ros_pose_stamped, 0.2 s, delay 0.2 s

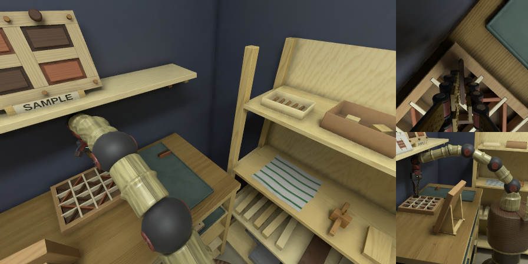R 781 -237 79, 2 -9 -100, -91 -41 2, 7. Base. Camera 24 112 774, 38 -71 -59, -88 -48 1
pose: {position: {x: 0.7813, y: -0.2370, z: 0.0794}, orientation: {x: 0.839, y: -0.542, z: 0.033, w: 0.031}}
gripper: {position: 0.0071}
base: {forward: 0.0000, left: 0.0000, turn_left: 0.000}

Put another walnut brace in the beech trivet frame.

pose: {position: {x: 0.7907, y: -0.2353, z: 0.0784}, orientation: {x: 0.839, y: -0.542, z: 0.042, w: 0.030}}
gripper: {position: 0.0003}
base: {forward: 0.0001, left: -0.0001, turn_left: 0.000}
